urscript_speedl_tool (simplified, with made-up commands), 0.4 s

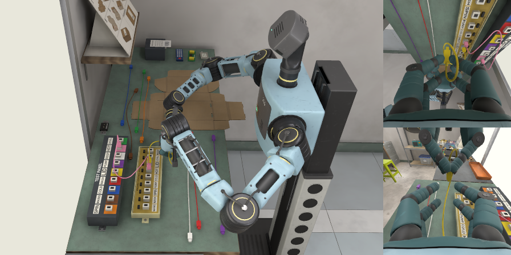R -27 994 1067, 3 26 -96, -100 -6 -5, 26, tips 18 -22 131, 19 21 131, -19 20 131, -19 -20 131. L -29 956 1023, -4 87 49, -100 -1 -6, 6, tips 18 10 130, 19 -12 131, -19 -5 128, -19 5 128. Base. Camera 1173, 2 64 77, 100 -4 0

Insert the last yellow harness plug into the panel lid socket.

right: speedl(in_tool([-0.047, -0.037, -0.164, 0.17, -0.75, -0.92]), a=5)
right: rq_move(192)
right: set_thumb([0.000, 0.000, 0.000])
right: set_index([0.000, 0.000, 0.000])
right: set_middle([0.000, 0.000, 0.000])
right: set_ring([0.000, 0.000, 0.000])
left: speedl(in_tool([-0.100, 0.152, 0.066, -0.44, 0.27, -1.08]), a=5)
left: rq_move(255)
left: set_thumb([0.000, -0.023, -0.023])
left: set_index([0.000, 0.030, -0.043])
left: set_middle([0.000, 0.028, -0.038])
left: set_ring([0.000, -0.030, -0.038])
set_base([0.000, 0.000, 0.000])
